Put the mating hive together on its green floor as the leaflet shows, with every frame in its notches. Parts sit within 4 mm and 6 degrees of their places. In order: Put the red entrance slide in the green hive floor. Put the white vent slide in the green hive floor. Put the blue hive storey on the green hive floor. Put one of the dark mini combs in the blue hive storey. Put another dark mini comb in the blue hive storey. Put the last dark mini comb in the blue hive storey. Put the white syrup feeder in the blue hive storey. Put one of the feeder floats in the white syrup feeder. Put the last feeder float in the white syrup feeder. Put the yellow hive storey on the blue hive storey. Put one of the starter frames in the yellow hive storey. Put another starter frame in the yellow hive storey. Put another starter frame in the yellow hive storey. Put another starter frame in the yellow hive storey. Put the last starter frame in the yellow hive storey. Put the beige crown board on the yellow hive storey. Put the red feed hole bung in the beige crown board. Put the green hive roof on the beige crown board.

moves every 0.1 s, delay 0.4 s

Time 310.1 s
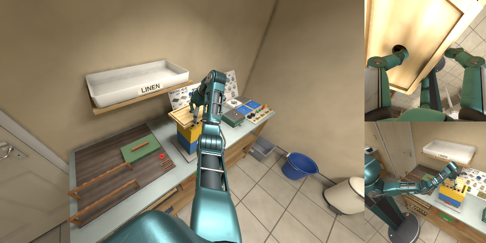C542 R522609382500600500563500422082t500455654i544526653m456525653e525592316 E555542

hold
R510499502500501501500
R519498504501502501500
R525497505501503502500
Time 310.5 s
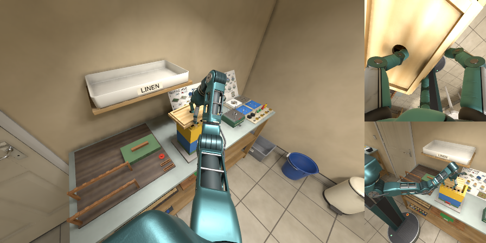C542 R522609382500600500563500422082t500455654i544526653m456525653e525592316 E555542

R525499504501503502500
R518503503501503501500
R509507502
R502506501
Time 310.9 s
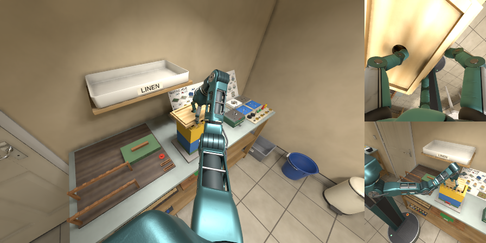C542 R526609382499600500561501421082t500455654i544526653m456525653e527590316 E555542

hold
hold
hold
hold
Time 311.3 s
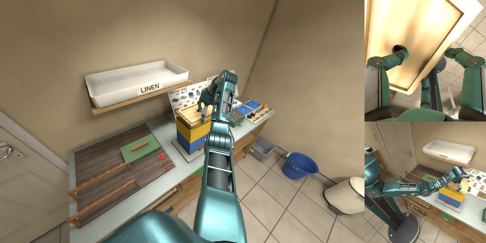C542 R533610384497600501558502419082t500455654i544526653m456525653e531589316 E555542

hold
R500499499
R500500499
R500503499
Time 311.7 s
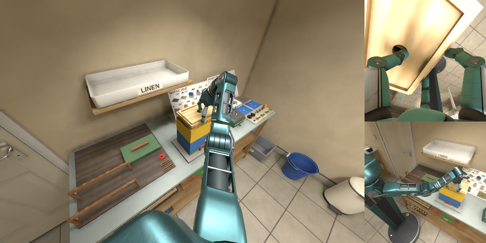C542 R533611384497600501558502419082t500455654i544526653m456525653e531589315 E555542

R500506499
R500508500
R500508500
R500508500
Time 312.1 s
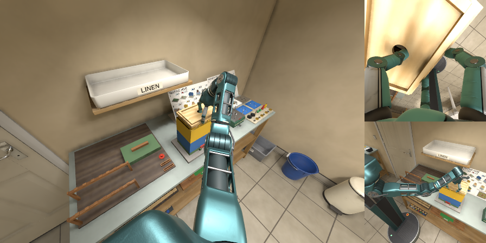C542 R533611384497600501558502419082t500455654i544526653m456525653e531590315 E555542

R500506500
R500503499
R500501499
hold
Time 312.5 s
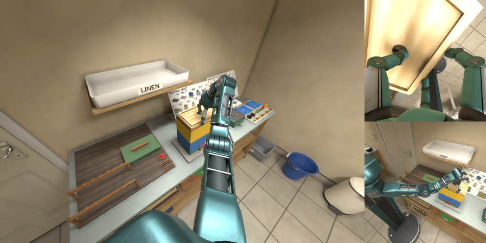C542 R533615384497600501558502419082t500455654i544526653m456525653e531592315 E555542

hold
R500501500
R500501501
R500502502
R500502502499500500500
R500502502
hold
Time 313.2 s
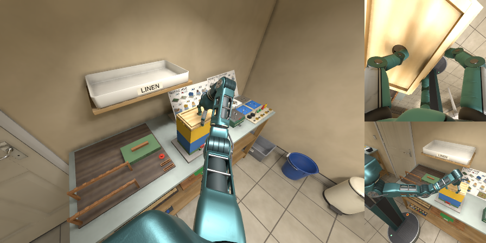C542 R533616384497600501558503419082t500455654i544526653m456525653e531593314 E555542

R500502500
hold
R500502500
hold
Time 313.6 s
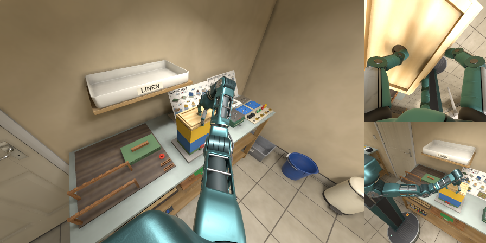C542 R533616385497600501558502419082t500455654i544526653m456526653e531592315 E555542

hold
R500501500
R500500500
R501499502
R501499503
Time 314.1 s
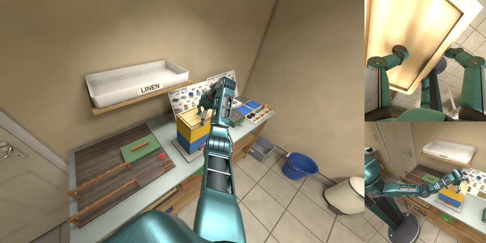C542 R533616385497600501558503419082t500455654i544526653m456525653e531593315 E555542

R501500503
hold
hold
R500500499
R500501497
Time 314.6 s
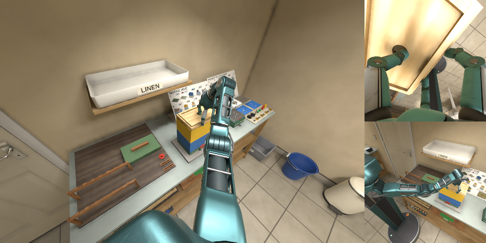C542 R533616385497600500558502419082t500455654i544526653m456526653e531592315 E555542

hold
hold
R500501498
hold
hold
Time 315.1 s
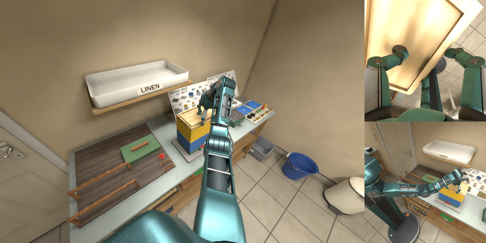C542 R533616385497600501558502419082t500454654i544526653m456525653e531592315 E555542

Rt500515497i498499500m508495499
Rt500505499i499500500m503498500
Rt500499500i501500500m499500500
Rt500499500m499501500
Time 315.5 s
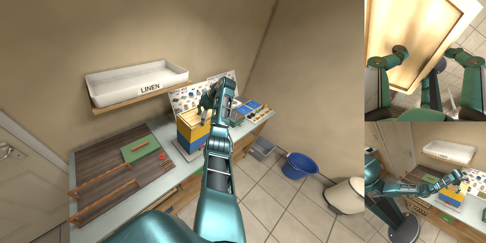C542 R533616384497600501558502419082t500454654i544526653m456525653e531593315 E555542

Rt500499500i501501500m498501500
Rt500498500i502501500m498501500
Rt500493500i505503500m495503500
Rt500488499i509505500m491505500
Rt500488499i506504500m494504500
Rt500491498i502501499m498501499
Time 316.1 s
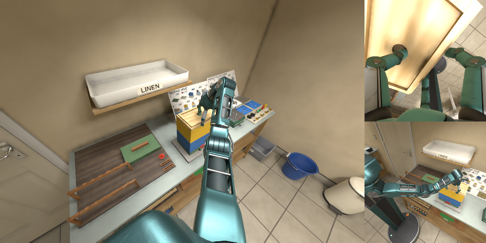C542 R533616384497600501558502419085t500452654i546526653m455526653e531593315 E555542

R500499500t500499499i498499499m502499499
R500492500t500503500i497498500m503498500
R500485500m502499500
R500483500t500503500
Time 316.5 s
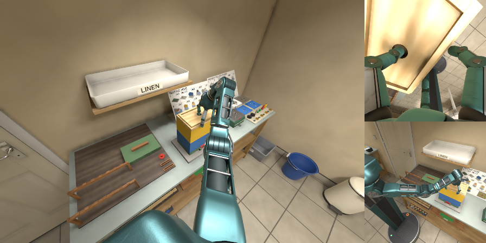C542 R533616384497600501558502419100t500443653i552530653m449530653e531593315 E555542

R500485500
R500491500t500501500
hold
hold
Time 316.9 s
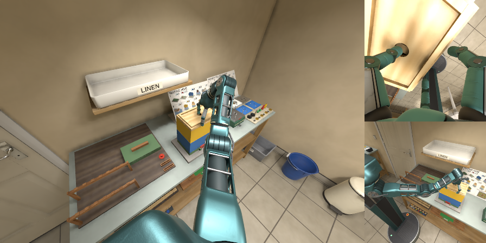C542 R533613384497600500558502419100t500441652i550529652m450529653e531591315 E555542

hold
hold
R503497497500502500500t500505500i496497500m505497500
R506494492501504500500t500510500i491495500m510494500
R512494485502507500500t500511500i490494500m510494500
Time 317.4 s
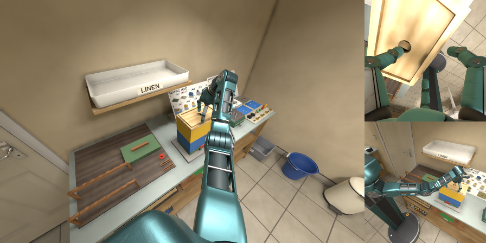C542 R533609384497600501558502419098t500443652i550529653m450529652e531588316 E555542

R517497478503510500500t500512500i490494500m510494500
R521501471504512500500t500511500i490494500m510494500
R522506466505513500500t500512500i489494500m510494500
R521511463506513500500t500512500i489494500m511494500
R520514463506511500500t500512500i489494500m511494500
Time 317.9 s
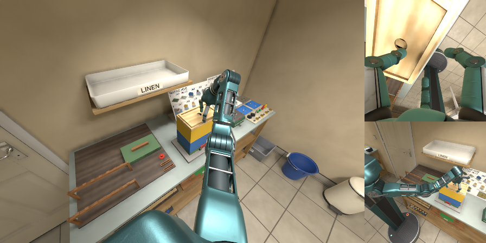C542 R536608381497600502554503416082t500451652i543525653m458524653e533591315 E555542

R519516464505510500500t500512500i489494500m511494500
R517517467505509500500t500511500i489494500m510494500
R513514474504507500500t500505498i493496497m507496497
R509510482503505500500t500501500i498499500m502499500
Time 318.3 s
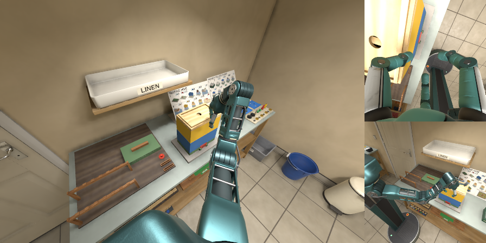C542 R545610368498599511537511408054t500465652i531518653m469518653e538606307 E555542

R504505491t500502499i496498498m503498498
Rt500510497i488493495m511493495
Rt500500501i500500501m499500500
Rt500505498i493496497m507496497
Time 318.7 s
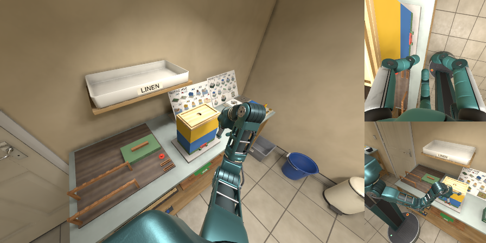C542 R552616354500598519525519405028t500478652i519511653m481511652e541620296 E555542

R500500500t500496502i505503503m495503503
Rm497502503
R500498500
R500493500e500492500
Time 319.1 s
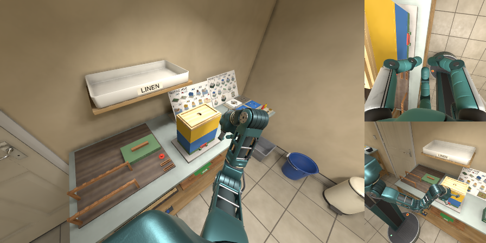C542 R553618352501598520523520405015t500483650i513508650m487508649e542622294 E555542

R500485500e500484500
R500478500e501478501
R500474499e501476502
R500475500e501476502
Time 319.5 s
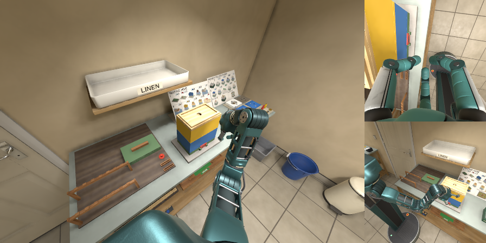C542 R553617352501598520523519405022t500480652i516509652m483510652e542622294 E555542

R500477500e501478501
R500480500e500480500
R500480500e500480500
R500482500e500481499
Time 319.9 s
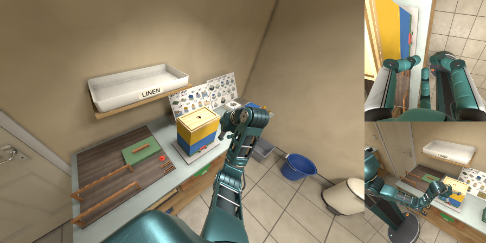C542 R553616352501598520523519405023t500480652i517510652m482510653e542621295 E555542

R500481500e500480499
R500484500e499482498
R500490500e499488497
hold
